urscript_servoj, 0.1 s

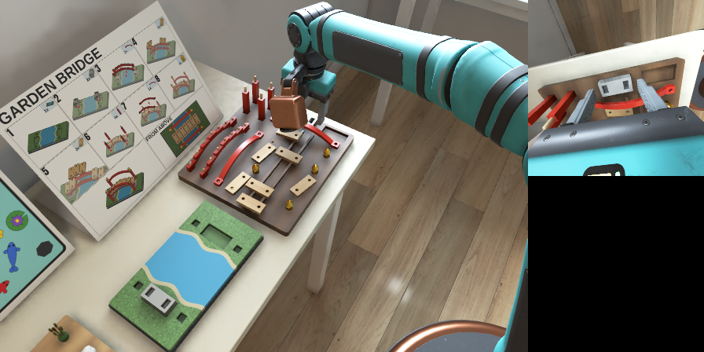R joints 39 13 97 1 71 -118, 615 -441 47, 0 1 -100, -98 19 0, 73. Camera 427 311 786, 22 -58 -79, -94 -35 -1
servoj([0.6753, 0.2184, 1.6864, 0.0107, 1.2349, -2.0580])
rq_move(87)

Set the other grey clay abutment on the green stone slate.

servoj([0.6755, 0.2231, 1.7011, 0.0109, 1.2147, -2.0584])
